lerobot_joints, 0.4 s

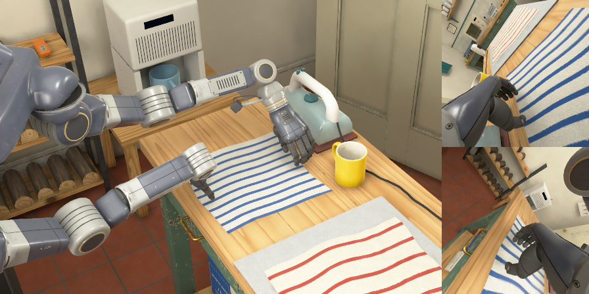R joints -65 67 23 22 16 -64 -94, 315 412 32, 23 25 -94, -70 71 2, 50, tips 14 15 124, 21 79 125, 4 80 125, -12 80 122, -28 82 109. L joints 66 67 -49 31 83 -80 -97, 504 593 32, 14 11 -98, -69 72 -2, 50, tips 15 -15 124, 21 -79 125, 4 -79 125, -12 -80 122, -28 -82 109. Torso joints 599. Camera 813 -798 1192, -27 74 -62, 95 29 -7
{"right_j1.pos": -65.4, "right_j2.pos": 66.7, "right_j3.pos": 23.0, "right_j4.pos": 22.0, "right_j5.pos": 16.0, "right_j6.pos": -63.8, "right_j7.pos": -93.9, "right_grip.pos": 52, "right_thumb_x.pos": 14.5, "right_thumb_y.pos": 14.6, "right_thumb_z.pos": 124.1, "right_index_x.pos": 21.0, "right_index_y.pos": 78.9, "right_index_z.pos": 125.1, "right_middle_x.pos": 4.0, "right_middle_y.pos": 79.7, "right_middle_z.pos": 124.8, "right_ring_x.pos": -12.4, "right_ring_y.pos": 79.9, "right_ring_z.pos": 121.7, "right_little_x.pos": -27.6, "right_little_y.pos": 81.7, "right_little_z.pos": 109.3, "left_j1.pos": 66.0, "left_j2.pos": 67.0, "left_j3.pos": -48.9, "left_j4.pos": 30.5, "left_j5.pos": 82.7, "left_j6.pos": -80.2, "left_j7.pos": -96.9, "left_grip.pos": 52, "left_thumb_x.pos": 14.9, "left_thumb_y.pos": -14.5, "left_thumb_z.pos": 124.1, "left_index_x.pos": 21.0, "left_index_y.pos": -78.9, "left_index_z.pos": 125.1, "left_middle_x.pos": 4.1, "left_middle_y.pos": -79.2, "left_middle_z.pos": 124.6, "left_ring_x.pos": -12.4, "left_ring_y.pos": -79.7, "left_ring_z.pos": 121.6, "left_little_x.pos": -27.5, "left_little_y.pos": -81.7, "left_little_z.pos": 109.3, "t1.pos": 598.8}

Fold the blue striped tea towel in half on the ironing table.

{"right_j1.pos": -64.6, "right_j2.pos": 66.5, "right_j3.pos": 23.4, "right_j4.pos": 18.0, "right_j5.pos": 17.1, "right_j6.pos": -60.3, "right_j7.pos": -96.4, "right_grip.pos": 52, "right_thumb_x.pos": 14.6, "right_thumb_y.pos": 14.3, "right_thumb_z.pos": 124.1, "right_index_x.pos": 21.0, "right_index_y.pos": 79.3, "right_index_z.pos": 124.9, "right_middle_x.pos": 4.1, "right_middle_y.pos": 79.1, "right_middle_z.pos": 124.6, "right_ring_x.pos": -12.5, "right_ring_y.pos": 79.5, "right_ring_z.pos": 121.7, "right_little_x.pos": -27.6, "right_little_y.pos": 81.7, "right_little_z.pos": 109.3, "left_j1.pos": 65.0, "left_j2.pos": 65.8, "left_j3.pos": -48.3, "left_j4.pos": 27.6, "left_j5.pos": 82.6, "left_j6.pos": -78.6, "left_j7.pos": -99.9, "left_grip.pos": 52, "left_thumb_x.pos": 15.0, "left_thumb_y.pos": -14.2, "left_thumb_z.pos": 124.1, "left_index_x.pos": 20.9, "left_index_y.pos": -79.3, "left_index_z.pos": 124.9, "left_middle_x.pos": 4.1, "left_middle_y.pos": -79.3, "left_middle_z.pos": 124.6, "left_ring_x.pos": -12.4, "left_ring_y.pos": -79.5, "left_ring_z.pos": 121.6, "left_little_x.pos": -27.5, "left_little_y.pos": -81.8, "left_little_z.pos": 109.2, "t1.pos": 598.8}
